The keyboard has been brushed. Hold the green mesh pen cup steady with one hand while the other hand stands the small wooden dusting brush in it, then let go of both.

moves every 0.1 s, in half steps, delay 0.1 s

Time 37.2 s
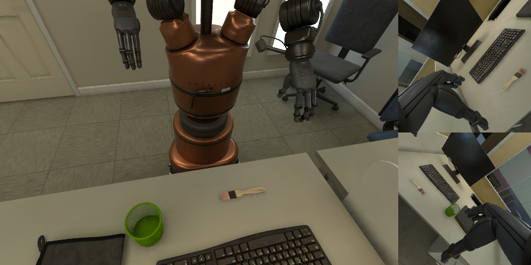C547 R463562376500600500518500402081t513490603i518589604m503590605r489590602e449479467 L564584352500600500481500598081t513510603i518411604m503411605r489410602e567493439

hold
Lm500501500
Li498500500m500516499r500509501
Li496500500m500537488r500536496
Li496500500m501547468r502554473
Li497500500m502535463r502544457
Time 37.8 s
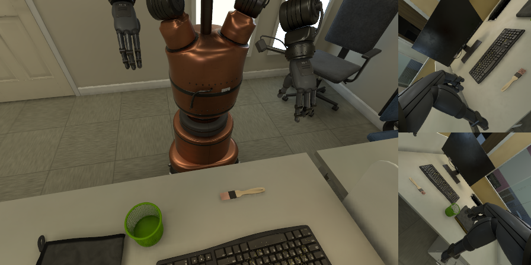C547 R463562376500600500518500402081t513490603i518589604m503590605r489590602e449479467 L564584352500600500481500598073t513510603i515411604m503438599r489435602e567493439

Lr502520462
hold
Lm500501494r500501494
Lm500500496r500499496
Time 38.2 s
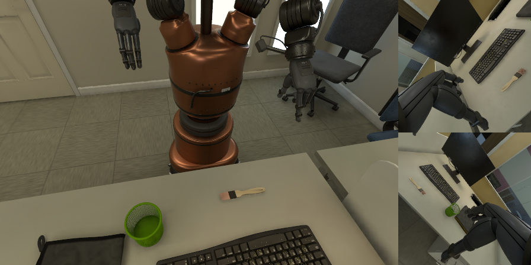C547 R463562376500600500518500402081t513490603i518589604m503590605r489590602e449479467 L564584352500600500481500598061t513511603i513411604m505464566r491467559e567493439

R500504500 L500504500
R500512500e500514500 L500512500e500514500
R500526500e500530502 L500526500e500528502
R500540502e500542502 L500540502e500540502
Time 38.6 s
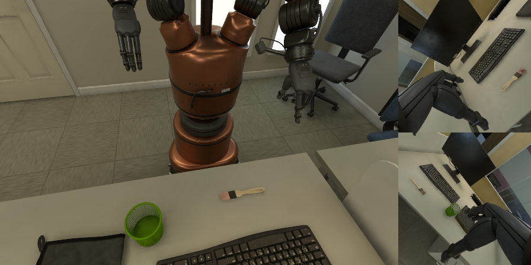C547 R463565376500600500518500402081t513490603i518589604m503590605r489590602e449480466 L564587352500600500481500598061t513511603i513411604m505464563r491466556e566494439

R500548500e500544498 L500548500e498544498
R500554500e499544494 L500554500e495548495
R500548500e499544496 L500548500e497544497
R500542500e500542500 L500542502e500542500
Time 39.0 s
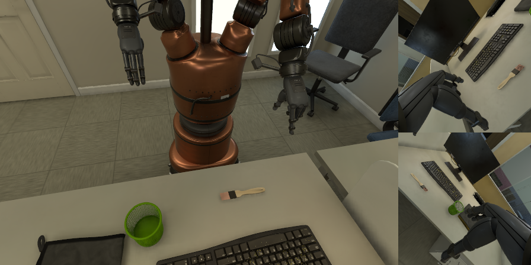C547 R463575376500600500518500402081t513490603i518589604m503590605r489590602e449489466 L564597352500600500481500598061t513511603i513411604m505464563r491466556e566504438

R500540502e500542502 L500538502e500542502
R500540500e500542502 L500540500e500542502
R500542500e500542500 L500542500e500542500
R500542500e500542500 L500542500e500542500
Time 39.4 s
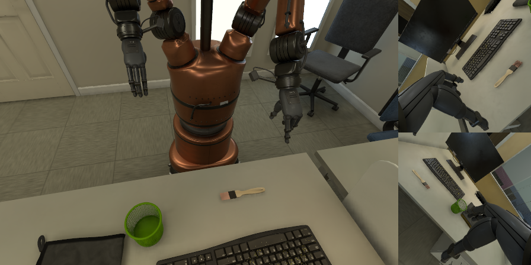C547 R463584376500600500518500402081t513490603i518589604m503590605r489590602e449499466 L564606352500600500481500598061t513511603i513411604m505464563r491466556e566513438

R500540500e500542500 L500540500e500542500
R500540500e500542500 L500540500e500542500
R500540500e500542500 L500540500e500542500
R500536500e501542504 L500538500e502540502
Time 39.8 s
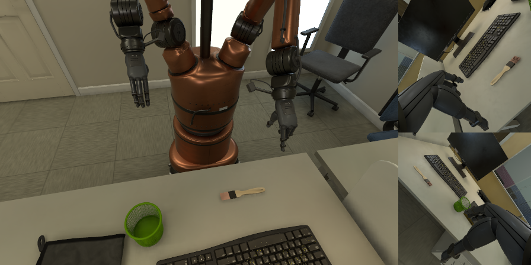C547 R463593376500600500518500402081t513490603i518589604m503590605r489590602e449508466 L564615352500600500481500598061t513511603i513411604m505464563r491466556e566522438

R500528500e502540508 L500528500e508538506
R500514502e501524506 L500514502e508522506
R500504502 Le502506502
hold
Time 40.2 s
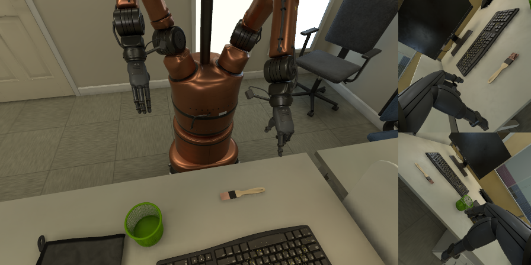C547 R463598376500600500518500402081t513490603i518589604m503590605r489590602e449516467 L564620352500600500481500598061t513511603i513411604m505464563r491466556e567529439

hold
hold
R500502498t500501500i500499500m500499500r500499500 L498502498t500499500i500501500
R497508476496494499500t500512501i500488501m500488500r500488500 L485508489t500492501i500509500
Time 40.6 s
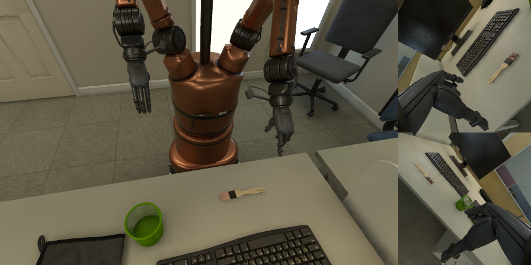C547 R463598376500600500518500402081t513490603i518589604m503590605r489590602e449515467 L564620352500600500481500598061t513511603i513411604m505464563r491466556e567529439

R494514448491486496500t500511501i500486501 L472518476t500488496i500514493
R492522420488482494500t500514500i500487500m500488500r500489500 L457528463t500485490i500515487
R490528404487482495500t500512500i500489500m500488500r500489500 L449534456t500487487i500511488
R491530397486482493500t500513500i500488500m500488500r500488500 L447540455500502500500t500490490i500503494
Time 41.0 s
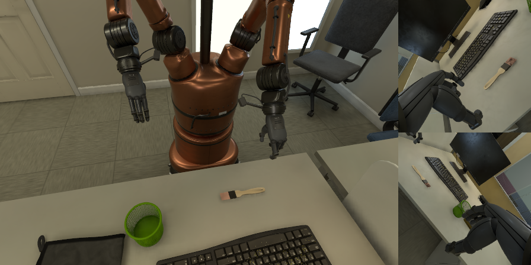C547 R462602363503600494528493404059t513504604i518573605m503576605r490577602e445518457 L557625346500600500481500598037t513495598i513429595m505464563r491466556e563532434

R491532397486480493500t500506500i500495500m500489500r500489500 L447542457t500496495i500503498
R491534397486480493500t500505500i500495500m500495500r500495500 L449544456t500497498
R491536399485480495500t500499500i500499500m500499500r500497500 L449544456i500504499m500500499r500500499
R492540401485480495500t500504500i500496500m500500499 L451548458i500501500
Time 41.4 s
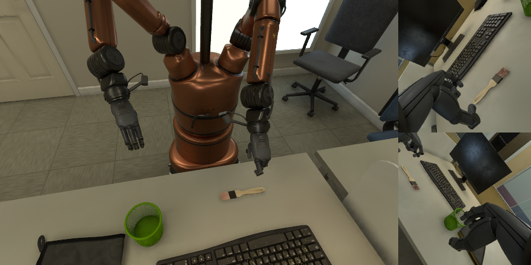C547 R460609340510598485540483410039t513513604i518565605m503565605r490565602e434530438 L546634336500600500482500598028t513488591i513433591m505464563r491466556e555542425

R492544403486480493500t500503500i500499500m500498500 L454552461
R494546409486482493500i500498500m500498500 L457552465
R494544419484482493500t500499500i500501500m500501500 L462548470500502500500
R496536439487484495500t500501500m500499500 L474540477
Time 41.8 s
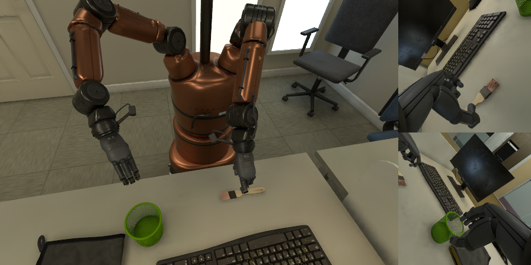C547 R459619320517596478552472419035t513515604i518563605m503563605r490564602e426551421 L536645328500600500482500598027t513488590i513434591m505464562r491466555e548555417

R498528457489486496500t500501500i500501500 L482530486
R501514477t500501500m500499500 L490516494
hold
R502498500
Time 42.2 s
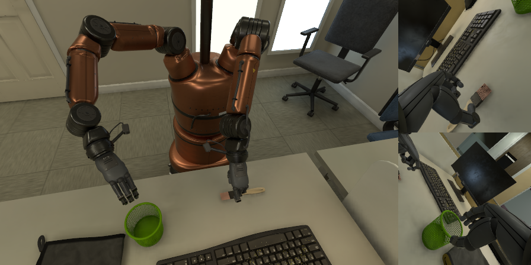C547 R458624312521594473558466426035t513516604i518563605m503563605r490564602e424566414 L533651325500600500483500599027t513488590i513434591m505464562r491466555e546563414

hold
R502504500 L502502500
R505522497 L504518499
R508542492 L506534499
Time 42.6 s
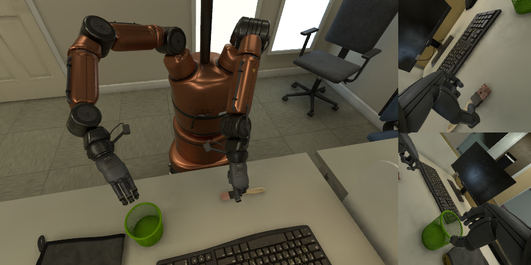C547 R459625312521594473557466426035t513516604i518563605m503563605r490564602e424566413 L533651325500600500483500599027t513488590i513434591m505464562r491466555e546563414

R511550487 L505540497500500502500
R511548487 L503534497
R508536490 L500526502
R505526495500500498500 L500516502
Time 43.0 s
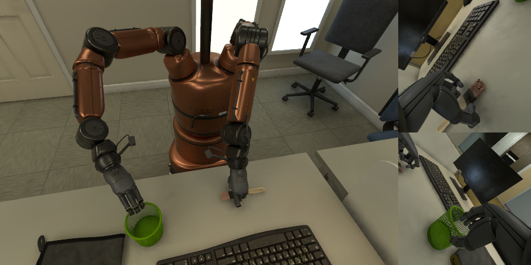C547 R461635309521594473557466425035t513516604i518563605m503563605r490564602e425573410 L534659325499600500483500599027t513488590i513434591m505464562r491466555e545569412

R503514497
L500504500
hold
hold
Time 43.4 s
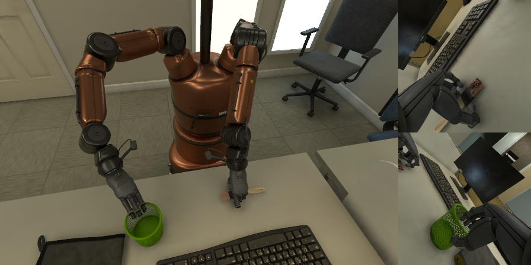C547 R462638309521594473557466426035t513516604i518563605m503563605r490564602e425577409 L534660325499600500483500599026t513488590i513434591m505464562r491466555e545570412

Lt501495500i501504501
hold
Li500505501
Lt500498500i500505500
Li500505500
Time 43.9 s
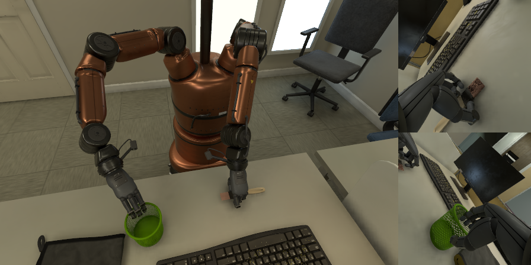C547 R462638308521594473557466426035t513516604i518563605m503563605r490564602e425577409 L534660325499600500483500599020t514483590i514438591m505464562r491466555e545570412

Lt500499500i501505500
Lt500497500i500504501
Lt500496500i500504501
Li500504501
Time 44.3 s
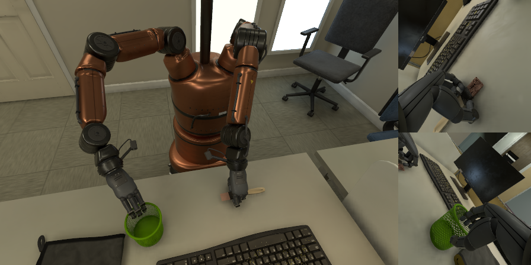C547 R462638308521594473557466426035t513516604i518563605m503563605r490564602e425577409 L534660325499600500483500599016t514482590i514443591m505464562r491466555e545570412

Lt500499500i500500501
Lt500499499i500502499
Lt501497499i501503499m500500497r500500498
hold
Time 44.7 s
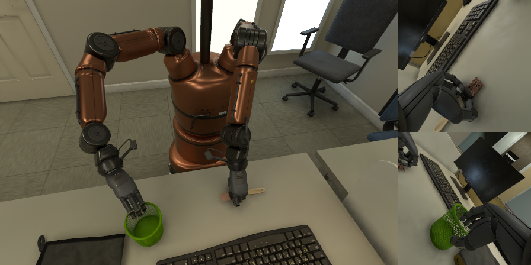C547 R462638308521594473557466426035t513516604i518563605m503563605r490564602e425577409 L534660325499600500483500599013t514480590i515445591m505464562r491466555e545570412

Lt501496499i501504499r500500498
L498502502t500497499m500500497r500500498
Lr500500498
Lm500500497r500500498
Rt500505500i500495500m500495500r500495500 L498500502
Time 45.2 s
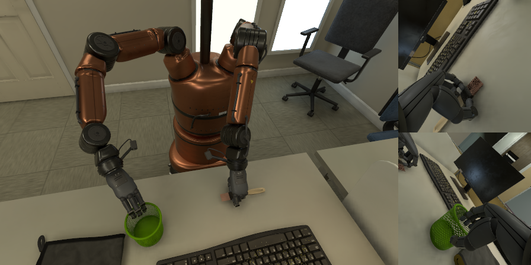C547 R462638308521594473557466426035t513516604i518563605m503563605r490564602e425577409 L534660325499600500483500599012t514478590i515445591m505463557r491466552e545570412

L500492500i500505499m500500498r500500498
Ri500495500m500495500r500495500 L500482498
Rt500504500i500494500m500495500r500495500 L502466498
Rt500504500i500495500m500495500r500494500 L500458500498500502500m500499499r500499499
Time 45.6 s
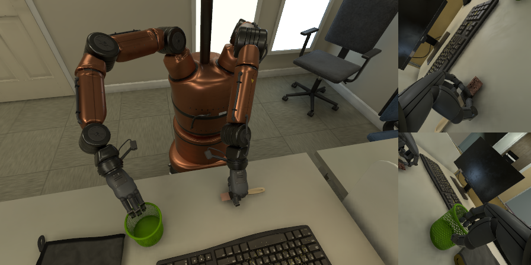C547 R462638308521594473557466426026t513520605i518559605m503558605r490559602e425577409 L534659325499600500483500599012t514478591i514445592m505463555r491466550e545569412

Rt500504500i500494500m500495500r500494500 L496452501495498513500
Rt500504500i500494500m500495500r500494500 L492452500491496523500
Rt500504500i500494500m500495500r500494500 L489446498488494529500
Rt500505500i500494500m500495500r500494500 L485442497489494533500
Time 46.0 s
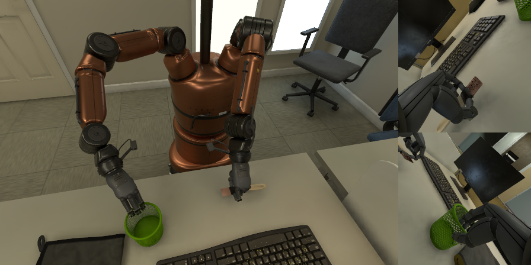C547 R462638308521594473557466426015t513524605i518552606m503552605r490552602e425577409 L533649324491599496482502598012t514478591i514445592m505463554r491465549e548562414

Rt500505500i500494500m500495500r500494500 L480440494488494536500
Rt500505500i500494500m500495500r500494500 L476444495488496536500
Rt500505500i500495500m500495500r500495499 L472446494488496536500
Rt500502500i500497499m500500499r500496499 L470446495488494536500
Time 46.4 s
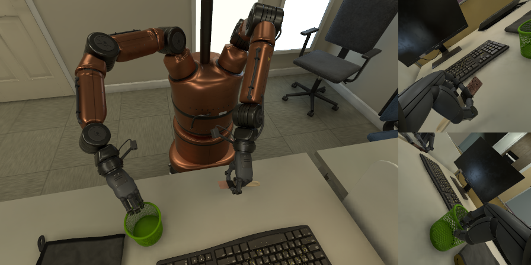C547 R462638308521594473557466426004t513529605i518545606m503546605r489546603e425577409 L528637323466593487477506597012t514478591i514445592m505463554r491465549e554555417

Rt500505498i500496498m500500499r500498499 L466448494488494536500
L464452494488494536500
L463454492486494536500
L463456490486494536500
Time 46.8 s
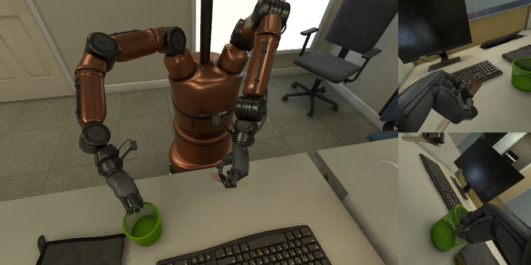C547 R462638308521594473557466426002t513530605i518544606m503545604r489544602e425577409 L520625321444580477471507595012t514478591i514445592m505463554r491465549e558551419

L459458491488494536500e486498501
L457460491487494534500e480500501
R503494505502500502500 L453462490487494534500e479506499
R507492513505500505500 L453466490488494536500
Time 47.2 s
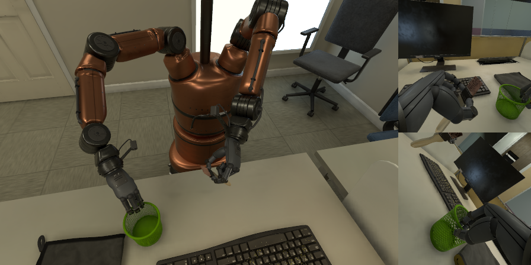C547 R462638308521594473557466426002t513530604i518544605m503545604r489544602e425577409 L510616319427560467465509593012t514478591i514445592m505463554r491465549e555550419

R511492522506500507500 L450466489488494536500
R513496530505500505500 L450468489486494536500
R513498528507500505500 L446472488486494536500
R511500520507500505500 L444476488488494536500
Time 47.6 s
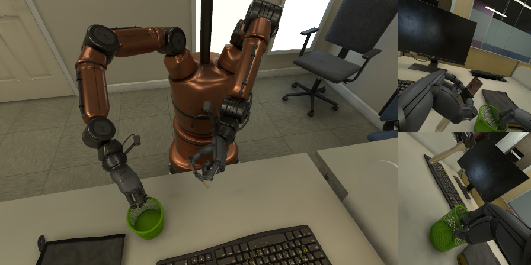C547 R464637313518596477558471424002t513530604i518544606m503545604r489544602e426571410 L499608316416535459459507591012t514478591i514445592m505463554r491465549e551554418

R507502511 L444480486487494534500
R501506504 L442484487487494534500
R500506502 L444490488488494536500
L450498489488494536500
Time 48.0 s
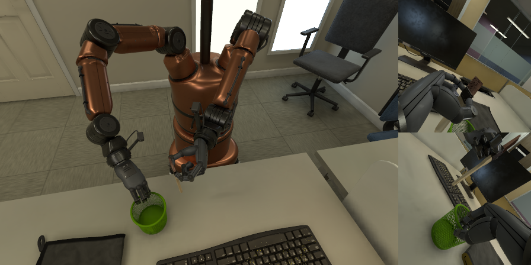C547 R465638316516597480559474423002t513530604i518544605m503545604r489544602e427568411 L487602313412509453453504588012t514478591i514445592m505463554r491465549e544562415

L461502491489494531500
L472504494489494525500
L485502497493496516500
hold
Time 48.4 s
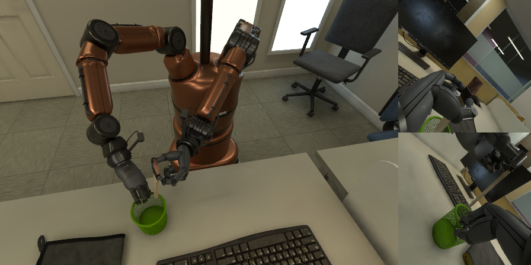C547 R465638316516597480559474424002t513530604i518544605m503545604r489544602e426568411 L478602311415485450449500586012t514478591i514445592m505463554r491465549e538574412

hold
hold
L498522500
L496548501e487534499
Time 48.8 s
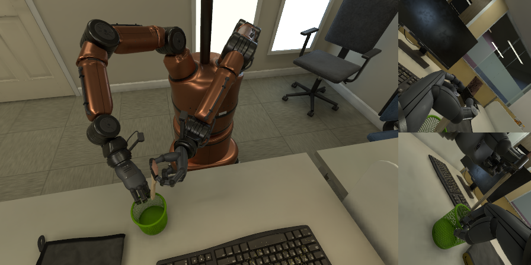C547 R465638316516597480559474424002t513530604i518544605m503545604r489544602e427568411 L478602311416482450449500586012t514478591i514445592m505463554r491465549e537576412

L498566500e485548497
L498572500
L500574500
L500570502500500498500t499498499
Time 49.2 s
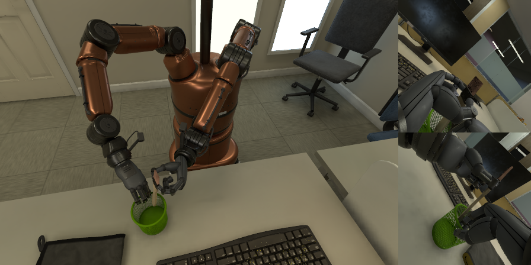C547 R465638316516597480559474424002t513530604i518544605m503545604r489544602e427568411 L477614311415482450449500586012t514478591i514445592m505463554r491465549e534585411

L500554502
L500542500
L500528500
L500518500
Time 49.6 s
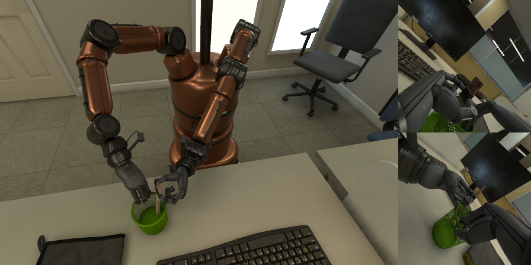C547 R465638316516597480559474424002t513530604i518544605m503545604r489544602e427568411 L477627311415483450449501586012t514478591i514445592m505463554r491465549e533597411

L500508500
hold
hold
Lt500499500i501503499
Lt499500500i500501500
